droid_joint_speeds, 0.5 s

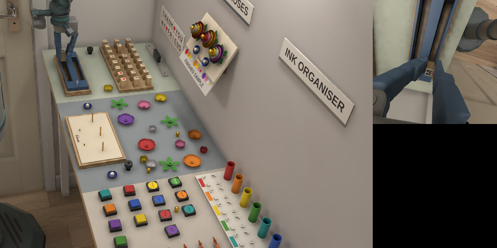R joints -15 39 124 2 17 -61, 447 112 918, -1 1 -100, -96 27 1, 17. Torso joints 301. Base. Camera -222 -1349 1886, 54 57 -62, 79 -60 13

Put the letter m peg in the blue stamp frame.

[-0.05, 0.11, -0.06, 0.00, -0.05, 0.04, 1.00, 0.000, 0.000, 0.000, 0.000]
